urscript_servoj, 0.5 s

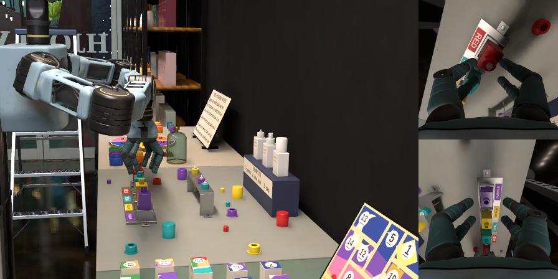R joints 71 54 -78 135 -101 95 78, 331 -149 150, 0 0 -100, -100 -2 0, 48, tips 19 -32 131, 19 32 131, -19 32 131, -19 -32 131. L joints 81 43 -98 126 -104 81 118, 343 98 97, 0 -2 -100, 84 55 -1, 36, tips 19 26 131, 19 -26 131, -19 -26 131, -19 26 131. Torso joints 794. Base. Camera 238 -1669 523, 18 97 -19, 98 -18 2
servoj([1.2393, 0.9436, -1.3620, 2.3598, -1.7552, 1.6630, 1.3626]) # right
rq_move(146) # right
set_thumb([0.019, -0.032, 0.131]) # right
set_index([0.019, 0.032, 0.131]) # right
set_middle([-0.019, 0.032, 0.131]) # right
set_ring([-0.019, -0.032, 0.131]) # right
servoj([1.4143, 0.7453, -1.7130, 2.2056, -1.8108, 1.4169, 2.0619]) # left
rq_move(172) # left
set_thumb([0.019, 0.026, 0.131]) # left
set_index([0.019, -0.026, 0.131]) # left
set_middle([-0.019, -0.026, 0.131]) # left
set_ring([-0.019, 0.026, 0.131]) # left
set_torso([0.794])
set_base([0.000, 0.000, 0.0000])

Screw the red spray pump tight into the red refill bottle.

rq_move(145) # right
set_thumb([0.019, -0.033, 0.131]) # right
servoj([1.3694, 0.7889, -1.6650, 2.2044, -1.8397, 1.4446, 2.8740]) # left
rq_move(173) # left
set_index([0.019, -0.027, 0.132]) # left
set_base([0.000, 0.000, 0.0001])
